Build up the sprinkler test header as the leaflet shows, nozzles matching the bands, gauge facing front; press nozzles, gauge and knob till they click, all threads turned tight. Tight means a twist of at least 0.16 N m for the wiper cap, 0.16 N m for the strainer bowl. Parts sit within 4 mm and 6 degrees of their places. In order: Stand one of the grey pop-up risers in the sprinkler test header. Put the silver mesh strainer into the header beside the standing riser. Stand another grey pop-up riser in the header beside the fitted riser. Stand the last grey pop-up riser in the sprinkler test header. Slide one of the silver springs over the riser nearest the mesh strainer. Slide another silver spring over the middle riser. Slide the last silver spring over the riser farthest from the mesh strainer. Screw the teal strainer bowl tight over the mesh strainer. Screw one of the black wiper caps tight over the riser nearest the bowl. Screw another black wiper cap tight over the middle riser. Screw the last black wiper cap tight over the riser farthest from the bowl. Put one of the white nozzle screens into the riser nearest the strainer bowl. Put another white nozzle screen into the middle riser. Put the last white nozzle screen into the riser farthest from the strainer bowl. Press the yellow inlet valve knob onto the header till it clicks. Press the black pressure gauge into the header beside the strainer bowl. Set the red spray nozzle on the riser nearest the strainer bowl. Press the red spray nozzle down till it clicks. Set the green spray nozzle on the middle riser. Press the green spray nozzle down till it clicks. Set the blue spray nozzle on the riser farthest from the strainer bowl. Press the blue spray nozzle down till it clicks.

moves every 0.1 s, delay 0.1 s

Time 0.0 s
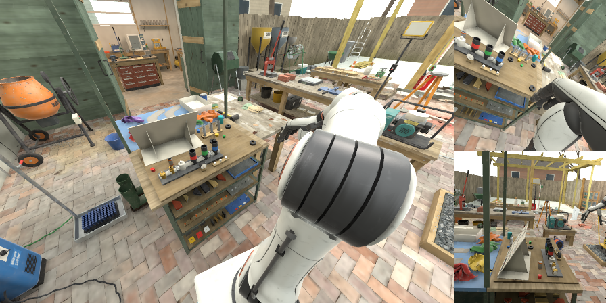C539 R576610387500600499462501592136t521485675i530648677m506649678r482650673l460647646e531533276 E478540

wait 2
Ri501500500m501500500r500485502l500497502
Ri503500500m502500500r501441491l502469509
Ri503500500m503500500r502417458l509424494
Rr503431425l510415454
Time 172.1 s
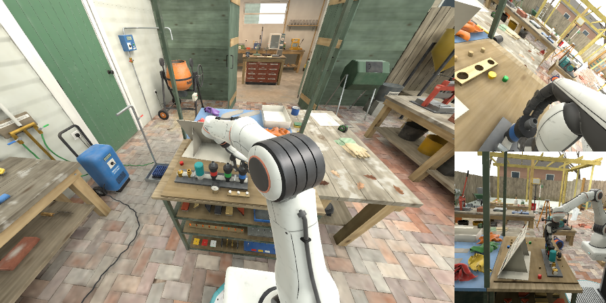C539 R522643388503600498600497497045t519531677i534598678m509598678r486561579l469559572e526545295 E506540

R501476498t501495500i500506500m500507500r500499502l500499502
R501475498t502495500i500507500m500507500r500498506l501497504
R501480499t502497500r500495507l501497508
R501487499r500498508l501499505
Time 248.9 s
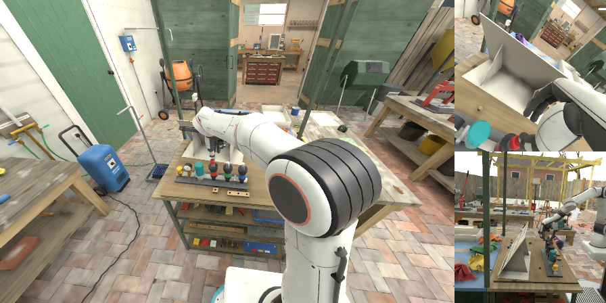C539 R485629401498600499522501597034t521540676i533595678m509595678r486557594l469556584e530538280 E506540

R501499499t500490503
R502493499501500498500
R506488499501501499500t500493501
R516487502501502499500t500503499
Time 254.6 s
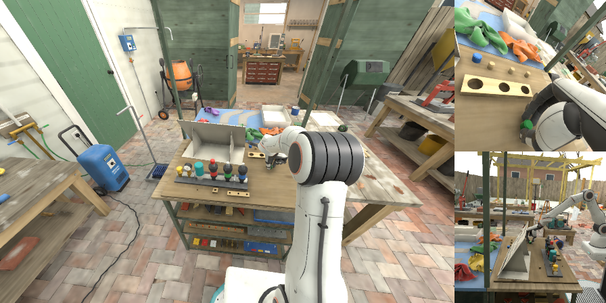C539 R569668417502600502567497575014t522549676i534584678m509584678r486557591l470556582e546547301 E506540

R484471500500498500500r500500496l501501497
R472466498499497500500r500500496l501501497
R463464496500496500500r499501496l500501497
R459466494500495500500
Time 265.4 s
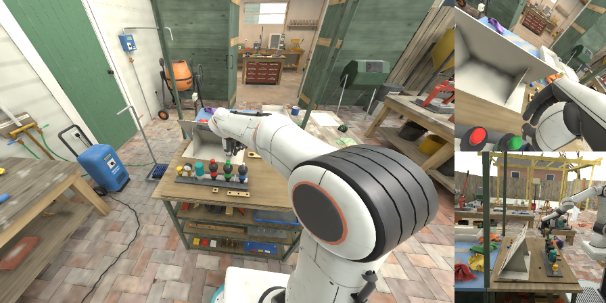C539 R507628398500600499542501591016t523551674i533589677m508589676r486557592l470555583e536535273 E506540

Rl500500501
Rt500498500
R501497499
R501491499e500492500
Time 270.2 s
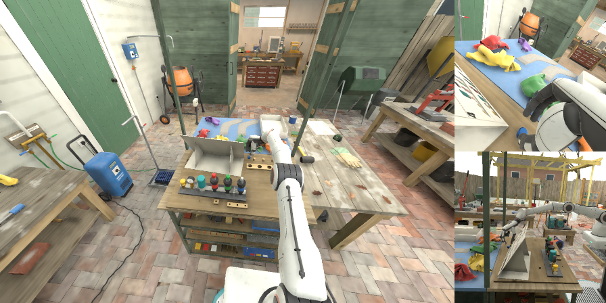C539 R544687471480598499483498599035t521538677i534595678m509595678r486557594l470555584e555604339 E506540

hold
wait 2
R499498499
hold
hold
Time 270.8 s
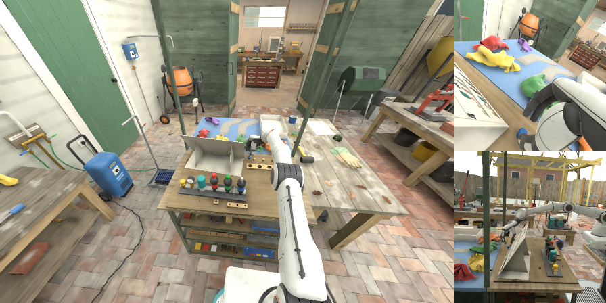C539 R543687471480598499483497599035t521538677i534595678m509595678r486557594l470555584e555604339 E506540

hold
R502505496
R503511495
R503516496
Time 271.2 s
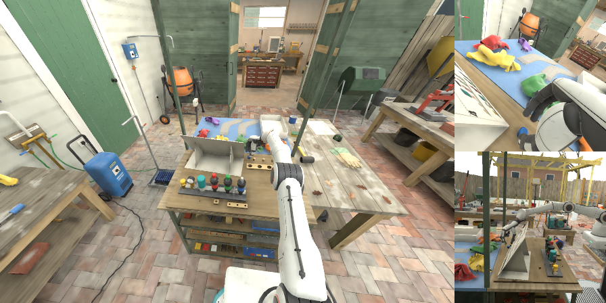C539 R544689470480598499483497599035t521538677i534595678m509595678r486557594l470555584e555604339 E506540

R502516497
R501514497
R500508498
R500502499
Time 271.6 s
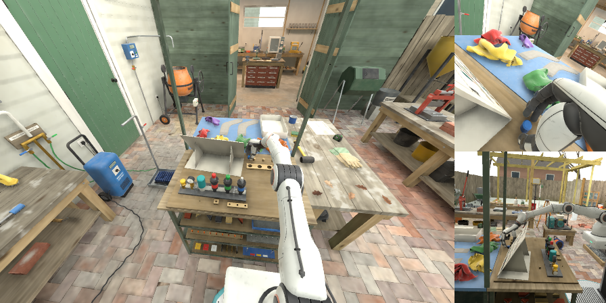C539 R544696470480598499483497599035t521538677i534595678m509595678r486557594l470555584e555606339 E506540

hold
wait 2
R500499499t500505500i500494500m500495500
hold
R500500499t500505500i500494500m500495500
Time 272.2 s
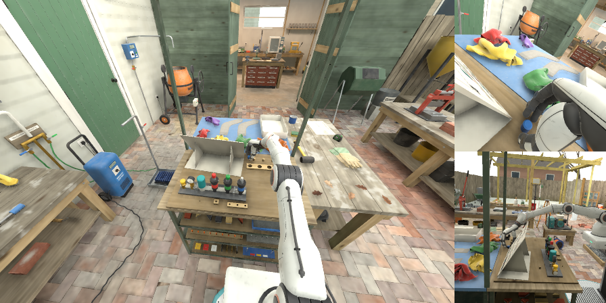C539 R544696470480598499483497599030t521541677i534592678m509593678r486557594l470555584e555607339 E506540

Rt500504500i500494500m500495500
Rt500504500i500494500m500495500
Rt500504500i500494500m500495500
Rt500504500i500494500m500495500
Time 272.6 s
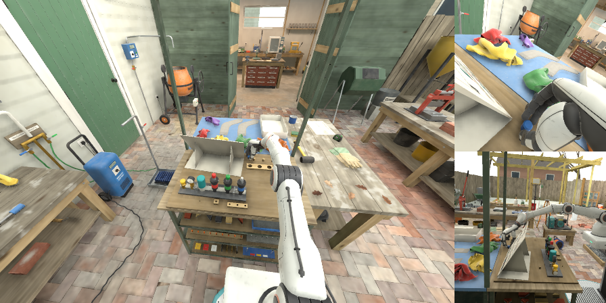C539 R544696470480598499483497599018t521546677i534585679m509586678r486557594l470555584e555607339 E506540

Rt500499500i499499499m500495500
Rt500505498i499497498m500499499
R501498498t501512497i498494498m499497498r500500497l501501497
R501490496t502518495i499492498m499496497r500500496l501501496
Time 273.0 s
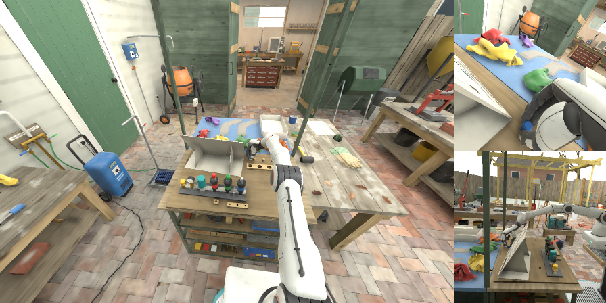C539 R544696470480598499483497599016t521546677i534583678m509584678r486557594l470555584e555607339 E506540

R502480493500499500500t502513496i499493498r500500496
R503472483500498500500t502513497i499492498r500500496l501501496
R504470472500497500500t501513497m500494498r500500496
R504468462500497501500t501514496i498491497r499500496l500501497
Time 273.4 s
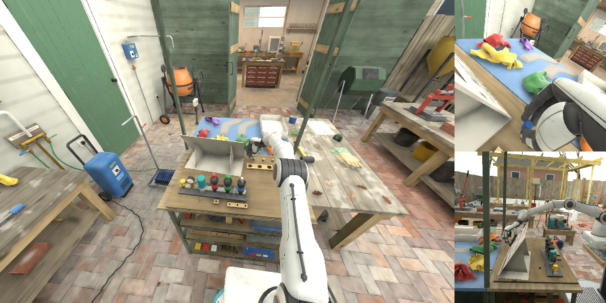C539 R545688465480598499482497598013t521548676i535582679m508584677r486557588l470557579e555597337 E506540

R502468456499496500500t502516495m500493497r499501496l500501497
R500470453499495500500i497490497m500492497r500501496l500501497
R498472452499494500500r500501496l500501497
R496473451498493500500t502516495r500501497l500501497
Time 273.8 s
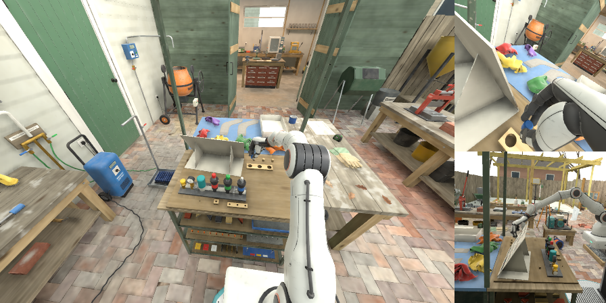C539 R546675447480598500476495597013t521548676i534582679m509584677r486558583l470558575e556572325 E506540

R492474451498493501500
R489476452498493501500i498490496r499502498
R487476451498493500500
R485476451498493500500
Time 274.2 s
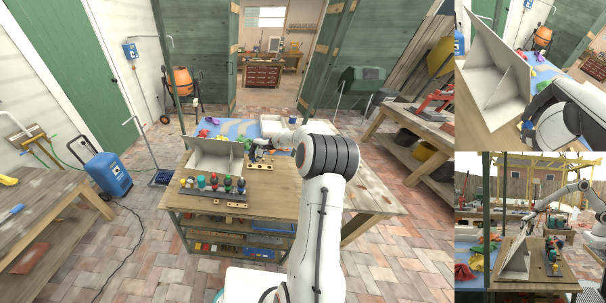C539 R543664426480598498468495595013t521548676i534582679m509584678r486559580l469559573e555555310 E506540

R483478451498494501500
R480480452498494501500
R477481454498494500500
R475484456498494500500
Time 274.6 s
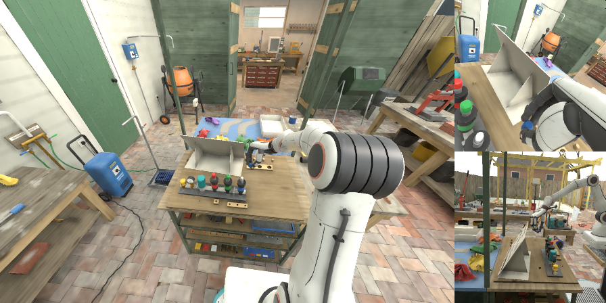C539 R535655406480598497461495592013t521548676i534582678m509584678r485560580l469559573e551543293 E506540

R474487459498495501500
R478494467498497501500
R482501476498498500500
R488506485499498500500
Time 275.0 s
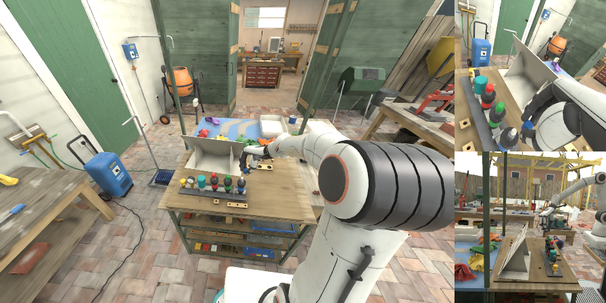C539 R525651390481598495456496590013t521548676i534582678m509584678r485560580l469559573e547536279 E506540

R494507494
R499505498
hold
hold
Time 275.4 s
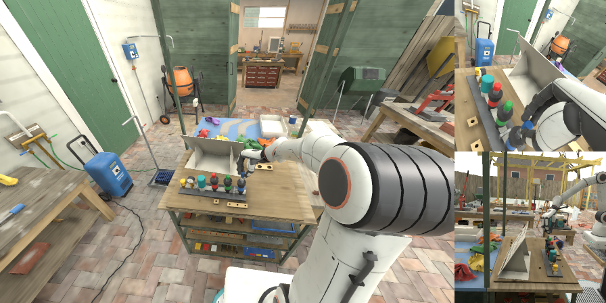C539 R523654387481598494455497589013t521548676i534582678m509584678r485560580l469559573e546536277 E506540

hold
R500501500
R500503500499500501500
R499504500
R499504499
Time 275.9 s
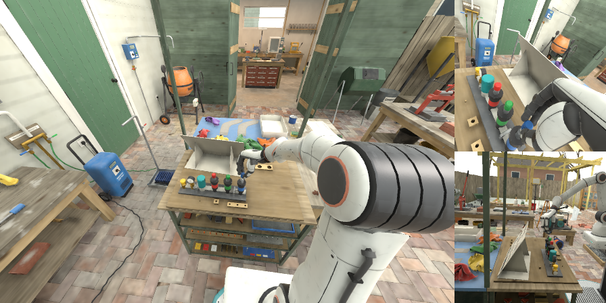C539 R523654387480598493455497589013t521548676i534582678m509584678r485560580l469559573e547536279 E506540

R499504499
R500504499
R500504499
R500504499
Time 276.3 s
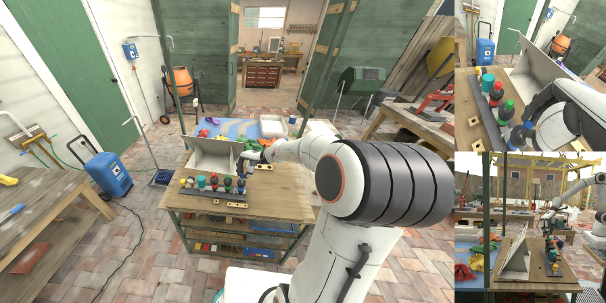C539 R522657388480598493455497589013t521548676i534582678m509584678r485560580l469559573e547537280 E506540

R501503499
R501503499
hold
R500500499
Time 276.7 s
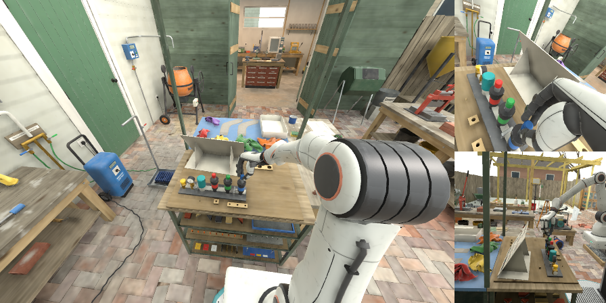C539 R522658388480598493455497589013t521548676i534582678m509584678r485560580l469559573e547537281 E506540

hold
hold
Rt502518494r500501499
R500501499t503528490i497485494m499487494
R501503499t503529489
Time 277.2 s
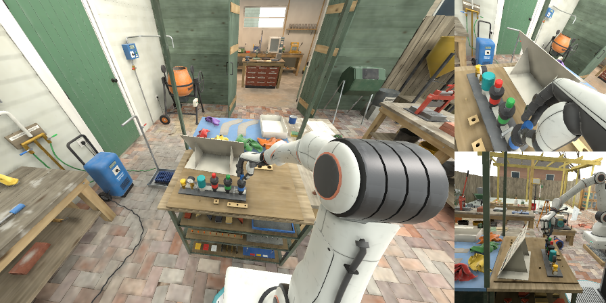C539 R522659388480598493455497589013t521548676i534582678m509584678r486560580l469559573e547537281 E506540

R501504498t503521493i498488496m499490496r500501499
R501505498t503522492m500489495
R500507498t503525491i497486495m500488494
R500508498t503528490i496484494m500486494
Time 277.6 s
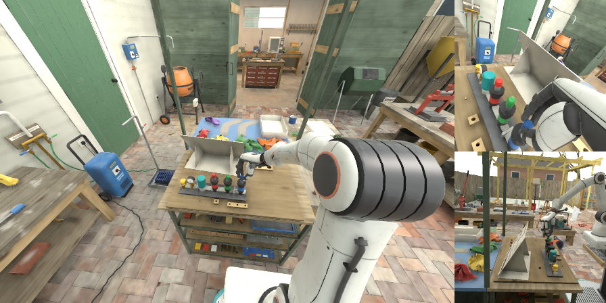C539 R522660388480598493455497589012t521549676i535582678m509584677r486561579l469559572e547537282 E506540

R500509497t503529489i496483493
R500511497
R500511497
R500500500500500500500
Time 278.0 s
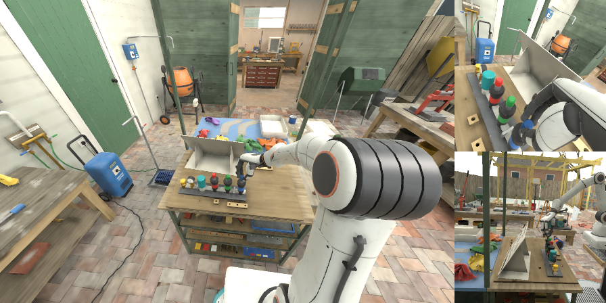C539 R522661388480598494455496589011t522550676i535581678m509584677r486561579l469559572e547538283 E506540

R500499499
hold
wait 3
Ri496486495
R501500498499500500500t501514496i498493498m499493497
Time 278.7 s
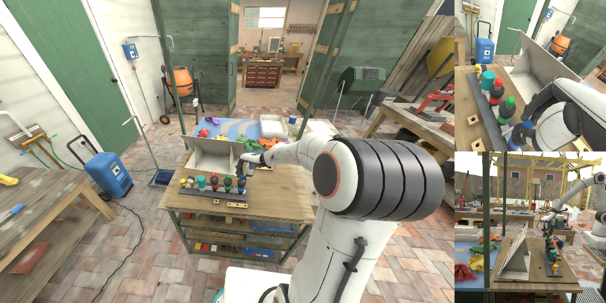C539 R522660388480598494455496589011t521550676i535581678m509584678r486561579l469559572e547537282 E506540

Rt500499500i500500499m500499500
Ri500501500m500501500
R500500499t500499500i500501500m500502500
Rt500499500i500502500m500503500
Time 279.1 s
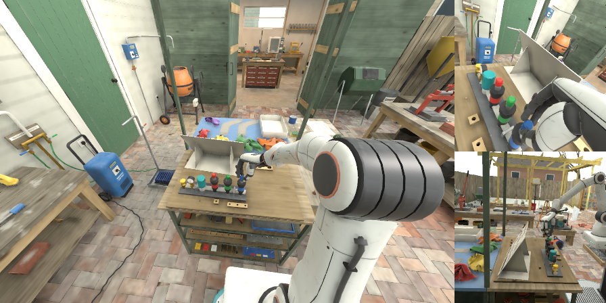C539 R522660387480598493455497589015t521547676i536583678m509585678r486561579l469559572e547537282 E506540

Rt500497500i500503500m500503500
Rt500490500i500512500m500509500r500499502l500500504
R501498499i499512500r500497509l500499505
R501491499t500494500i498508500r500498506l501497508
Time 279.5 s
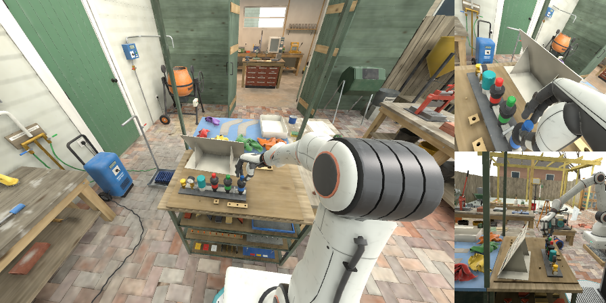C539 R522660387480598493455497589029t521541676i536591678m509592678r486560581l469559574e547537282 E506540

R500484500r500496506l501498505
R498483502501500498500i499500500r500497505
R496487505502500494500l500500502
R493493510503500490500r500500503l500500502
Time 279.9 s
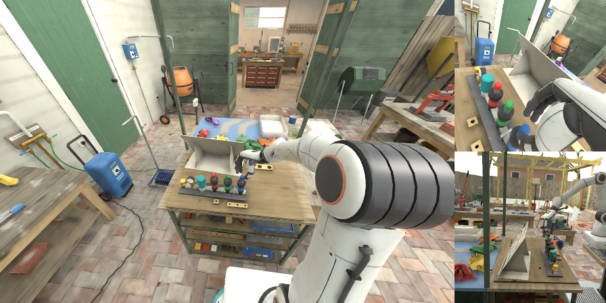C539 R522655388482598494455498589037t521537676i534596678m509595678r486555590l469557581e546537279 E506540

R491497515504500487500r500501502l500500502
R492500513503500489500r500501502l501500502
R494499510502500493500r500501502
Rl501499501
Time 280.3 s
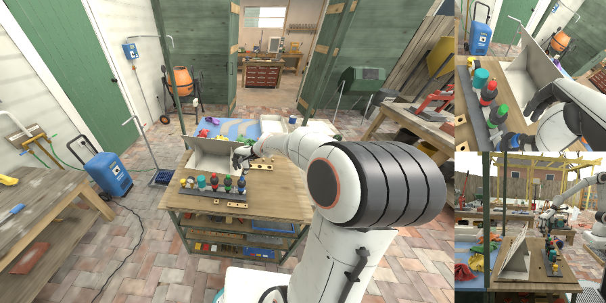C539 R519654394498600498455501589037t521537676i534596678m509595678r486556593l469557583e544536279 E506540

R500499501501500499500l500499501
Rl500499501
hold
hold
R501500499501499500500
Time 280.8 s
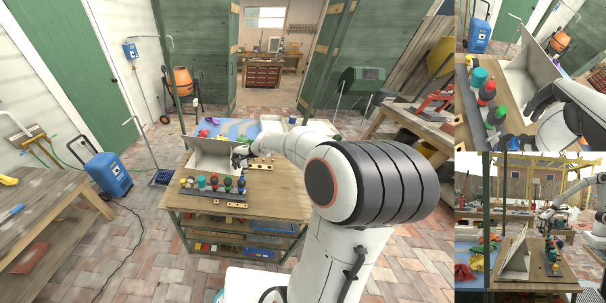C539 R519654395500600498455501589037t521537676i534596678m509595678r486557594l470555585e543537280 E506540

R501501499502499500500
R501502499
R500503499
R500505499
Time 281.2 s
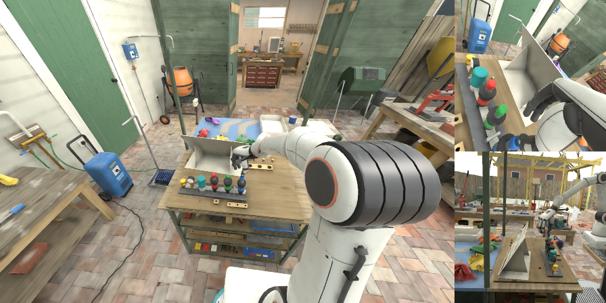C539 R519655395500600500454500589037t521537676i534596678m509595678r486557594l470555585e543537280 E506540

R500507498t500500501
R500508497
R500510497t500499501
R500512497
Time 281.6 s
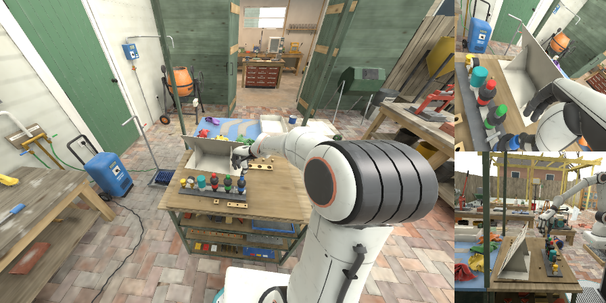C539 R519655396500600500454500589034t521540676i534596678m509595678r486557594l470555585e543537280 E506540

R500513497t500496501
R500515497t499494502
R500515498t499493502
R499516497
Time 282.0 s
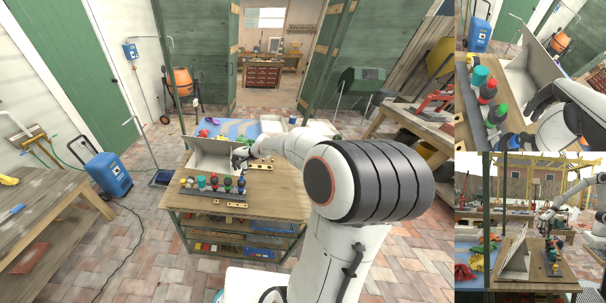C539 R519656395501600499454501589034t522540676i534596678m509595678r486557594l470555585e543537281 E506540

R499518497t499495502
Rt499494502
R500500501500500500500
R499500501501500500500t498492502
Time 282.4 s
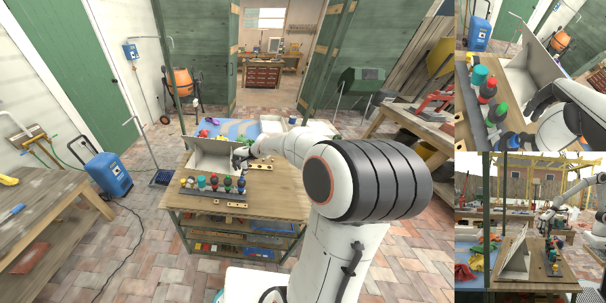C539 R520657396501600498455502589033t522541676i534596678m509595678r486557594l470555585e543537282 E506540

hold
Rt500501499
Rt501502499
Rt501502499
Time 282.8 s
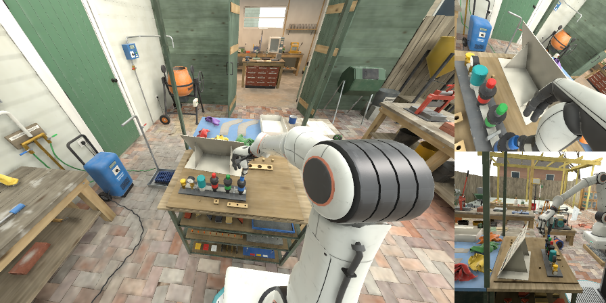C539 R519656395501600498455502589039t520535678i534596678m509595678r486557594l470555585e543537281 E506540

Rt501502500
Rt501502500
R500501499501500501500t501502500
Ri500499500
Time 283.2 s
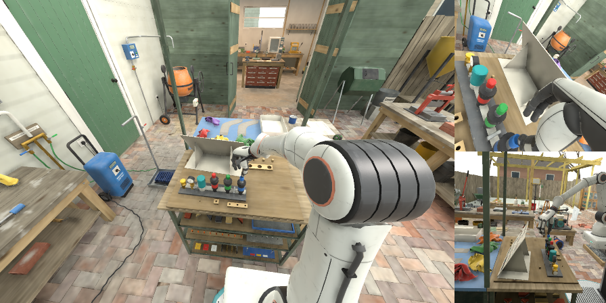C539 R519656395501600499455502589037t521537677i534596678m509595678r486557594l470555585e543537281 E506540

R499501499500500500500t501509498i500496499m500497499r500501498l501500498
R499498498t502516496i499492498m500493498r500500496l501500496
R500489497500500500500t502521495i499490498m500490497r500500496l501501496
R502478493t500494502i500503501m500502501r500500502l500500502
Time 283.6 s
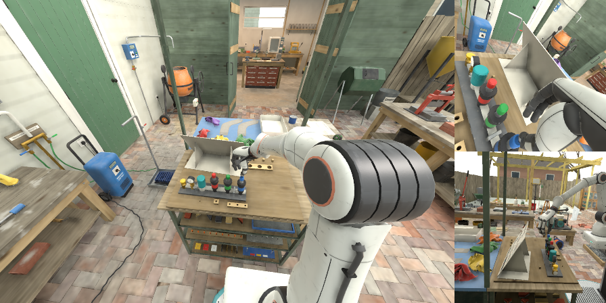C539 R519656395501600499455502589026t522545675i533591677m509592677r486557592l470556583e543537280 E506540

R503468484t499487503r500500503l500500503
R504463477
R504466476r500500501l500500501
R504474479
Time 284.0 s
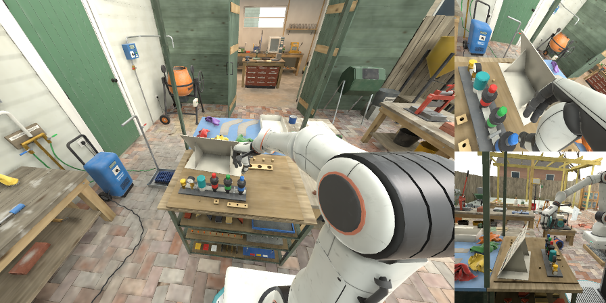C539 R520644390501600499455501589032t522540676i533594678m509594678r486557593l470556584e543534269 E506540

R503484485
R502490491
hold
hold
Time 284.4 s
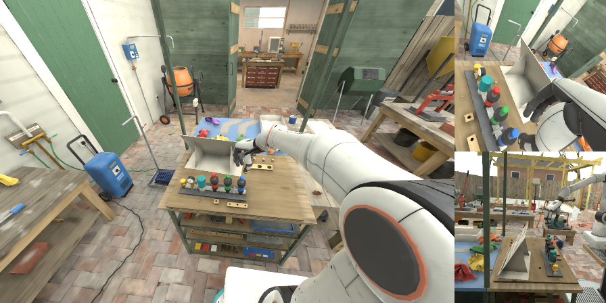C539 R521636383501600500455501589034t521539676i533594678m509594678r486557594l470556585e544533260 E506540

hold
hold
hold
hold
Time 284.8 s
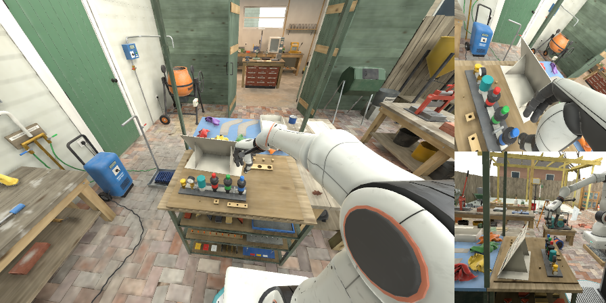C539 R521636383501600499455501589034t521539676i533594678m509594678r486557594l470556585e544533260 E506540

hold
hold
hold
hold
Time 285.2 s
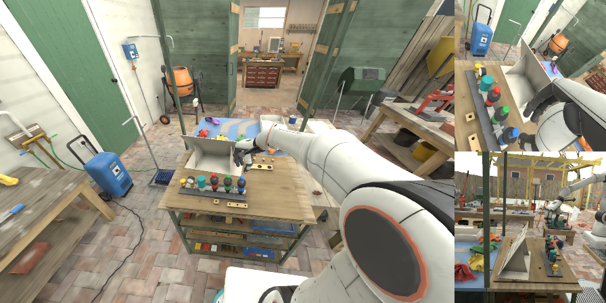C539 R521636383501600499455502589034t521539676i533594678m509594678r486557594l470556585e544533260 E506540

hold
hold
hold
hold
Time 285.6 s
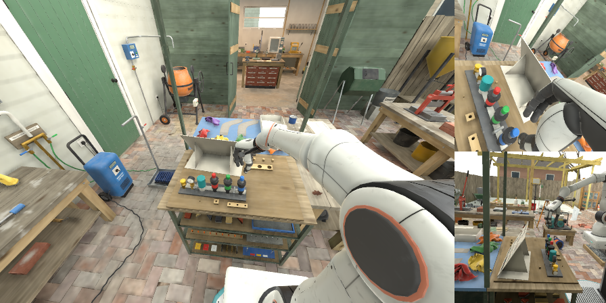C539 R521636383501600499455502589034t521539676i533594678m509594678r486557594l470556585e544533260 E506540

done
